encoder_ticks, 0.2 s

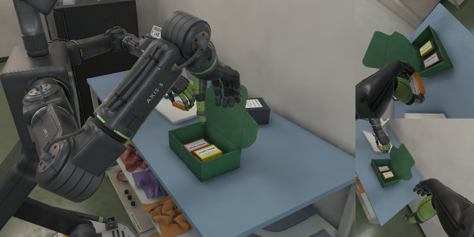R joints 101 83 -60 94 109 -93 -21, 398 -423 1122, 7 0 -100, 78 63 5, 67, tips 15 5 125, 21 88 125, 4 88 125, -12 88 122, -28 90 109. L joints 89 39 -89 116 63 -59 15, 474 49 907, 27 14 -95, -46 89 0, 65, tips 15 -6 124, 21 -86 125, 4 -87 125, -12 -80 122, -27 -84 109. Torso joints 342. Base. Camera 147 -986 1437, 25 84 -48, 95 -31 -3
3196,2990,1369,3120,3293,990,1815,67,15,5,125,21,88,125,4,88,125,-12,88,122,-28,90,109,3061,2492,1034,3365,2767,1380,2224,65,15,-6,124,21,-86,125,4,-87,125,-12,-80,122,-27,-84,109,342,0,0,2048

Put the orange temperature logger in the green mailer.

3195,2991,1369,3122,3294,993,1815,67,15,6,124,21,88,125,4,88,125,-12,88,122,-28,90,109,3054,2407,1018,3296,2788,1424,2165,50,16,-26,123,20,-72,124,4,-80,124,-13,-80,122,-27,-84,109,343,0,0,2048
